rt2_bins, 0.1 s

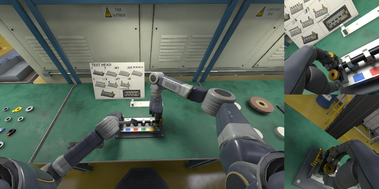R 451 -104 123, 0 0 -100, -100 4 0, 28, tips 15 25 124, 24 68 126, 6 68 125, -10 40 66, -22 39 60. L 394 124 123, 0 -2 -100, -99 -13 0, 29, tips 15 -25 125, 24 -68 126, 6 -69 126, -10 -41 66, -21 -39 59. Base. Camera 112 -1 711, 66 -1 -75, -2 -100 0

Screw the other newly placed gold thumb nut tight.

0 128 128 128 128 128 129 200 128 128 128 128 127 128 128 128 128 128 128 128 128 128 128 128 128 128 127 129 129 201 128 128 128 128 128 128 128 128 128 128 128 128 128 128 128 128 128 128
